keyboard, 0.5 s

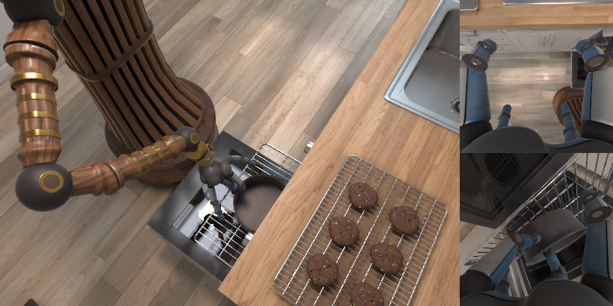R -18 1073 391, 54 78 -31, 68 -62 -38, 0, tips 0 -1 176, 116 0 177, 0 18 178, -116 0 177. L 347 532 1064, 33 91 -24, 11 -29 -95, 195, tips 0 110 179, 110 0 179, 0 -110 179, -110 0 179. Camera 1679, -4 89 45, 100 4 0

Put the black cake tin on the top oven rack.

R> f1 z7 thumb 0 -10 4 middle -1 35 23
